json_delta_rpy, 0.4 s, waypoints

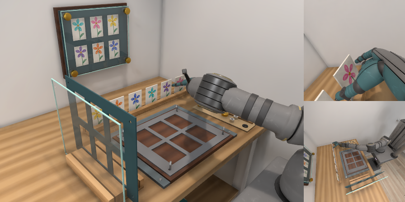R 684 -250 67, 93 0 -36, 0 -100 0, 54, tips 13 -6 104, 13 84 105, 5 37 62. Base. Camera 7 580 511, 64 -62 -45, -68 -73 2

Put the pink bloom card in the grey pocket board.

{"arm": {"position": {"x": 3.0, "y": -0.9, "z": -0.8}, "grip": 0.60, "thumb": {"thumb_x": -1.0, "thumb_y": 6.0, "thumb_z": 0.0}, "index": {"index_x": 0.0, "index_y": -6.0, "index_z": 0.0}, "middle": {"middle_x": 0.0, "middle_y": 0.0, "middle_z": -0.1}}}
